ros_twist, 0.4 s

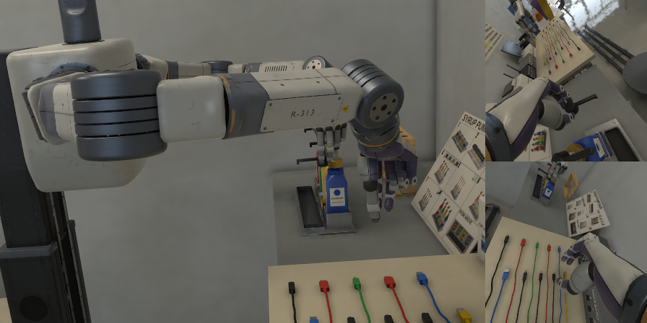R 561 -280 274, 0 -1 -100, 42 91 -1, 35, tips 14 21 124, 24 72 125, 6 72 125, -10 40 66, -22 39 60. L 529 241 221, 0 0 -100, -5 100 0, 16, tips 15 -29 124, 24 -63 126, 6 -57 125, -10 -43 56, -22 -42 51. Base. Camera 402 -1110 587, -5 96 -26, 100 3 -9

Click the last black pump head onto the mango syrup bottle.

right_twist: {linear: {x: 0.000, y: 0.000, z: 0.000}, angular: {x: 0.00, y: 0.00, z: 0.00}}
right_gripper: {position: 0.036}
right_thumb: {thumb_x: 0.000, thumb_y: 0.000, thumb_z: 0.000}
right_index: {index_x: 0.000, index_y: 0.000, index_z: 0.000}
right_middle: {middle_x: 0.000, middle_y: 0.000, middle_z: 0.000}
right_ring: {ring_x: 0.000, ring_y: 0.000, ring_z: 0.000}
right_little: {little_x: 0.000, little_y: 0.000, little_z: 0.000}
left_twist: {linear: {x: 0.036, y: 0.169, z: 0.154}, angular: {x: 0.00, y: 0.01, z: 0.08}}
left_gripper: {position: 0.001}
left_thumb: {thumb_x: 0.000, thumb_y: 0.000, thumb_z: 0.000}
left_index: {index_x: 0.000, index_y: 0.000, index_z: 0.000}
left_middle: {middle_x: 0.000, middle_y: 0.000, middle_z: 0.000}
left_ring: {ring_x: 0.000, ring_y: 0.000, ring_z: 0.000}
left_little: {little_x: 0.000, little_y: 0.000, little_z: 0.000}
cmd_vel: {linear: {x: 0.000, y: 0.000}, angular: {z: 0.000}}
